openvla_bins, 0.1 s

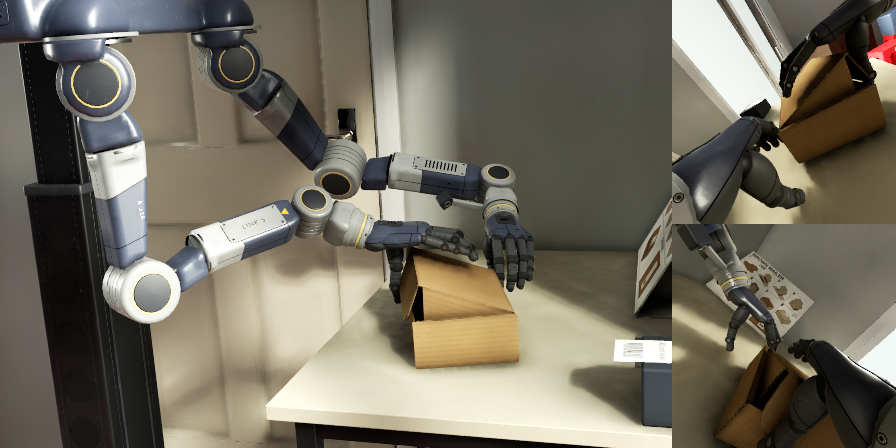R 165 88 1486, 54 82 16, 84 -52 -14, 96, tips 14 -23 117, 21 117 118, 4 117 119, -13 118 115, -28 113 96. L 280 107 1553, -5 98 -21, -3 21 98, 72, tips 15 -3 125, 21 -90 126, 4 -91 125, -13 -91 121, -27 -91 108. Base. Camera 498, -7 -97 -21

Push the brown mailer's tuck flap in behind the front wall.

129 123 127 127 128 129 255 128 128 128 128 128 128 128 128 128 128 128 128 128 128 128 128 128 128 128 128 128 193 128 128 128 128 128 128 128 128 128 128 128 128 128 128 128 128 128 128
